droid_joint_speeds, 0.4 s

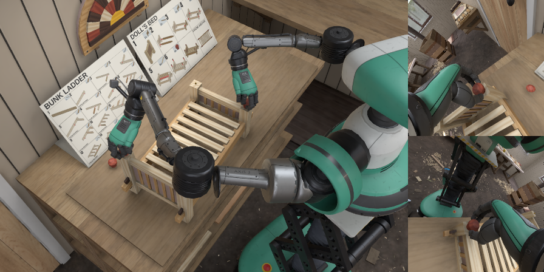R joints 84 8 -89 56 118 -101 -112, 443 9 213, -1 0 -100, -95 30 1, 25, tips 14 25 124, 24 64 125, 7 65 125, -10 40 62, -21 39 56. L joints 105 55 -111 75 68 -101 119, 517 477 277, 0 0 -100, 22 -98 0, 24, tips 15 -26 124, 24 -66 125, 5 -64 125, -10 -40 62, -21 -40 56. Torso joints 369. Base. Camera -172 722 1320, 44 -37 -82, -64 -77 0

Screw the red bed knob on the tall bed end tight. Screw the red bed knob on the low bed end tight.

[-0.09, 0.71, 0.06, 0.93, -0.06, 1.16, 1.65, 0.89, 0.002, 0.010, -0.005, 0.000, -0.005, -0.003, -0.001, -0.004, -0.003, 0.000, 0.000, -0.006, -0.001, -0.001, -0.004, 0.11, 0.64, 0.00, 0.74, -0.41, 0.89, -1.37, 0.91, 0.000, 0.000, 0.000, 0.000, 0.000, 0.000, -0.002, 0.002, -0.002, 0.000, -0.002, -0.010, -0.002, -0.001, -0.007, 0.001, 0.000, 0.000, 0.000]
